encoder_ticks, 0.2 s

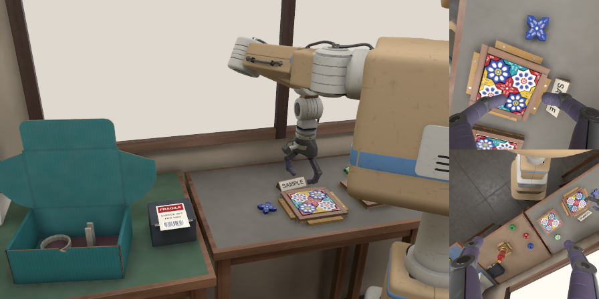R joints 156 -15 -128 67 -75 79 68, 343 -53 512, 0 0 -100, 0 100 0, 126, tips 0 -74 146, 0 74 147. L joints 86 61 -114 120 -66 -16 24, 276 369 84, 0 0 -100, 52 85 0, 50, tips 0 33 131, 0 -33 132. Torso joints 594. Base. Camera -889 173 732, 84 33 -43, 37 -93 1
3824,1881,588,2805,1197,2950,2820,126,0,-74,146,0,74,147,3027,2746,746,3413,1296,1869,2323,50,0,33,131,0,-33,132,594,0,0,2048

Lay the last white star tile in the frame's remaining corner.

3824,1881,589,2805,1197,2949,2820,126,0,-74,146,0,74,147,3037,2748,750,3416,1285,1878,2326,60,0,38,139,0,-45,144,594,0,0,2048
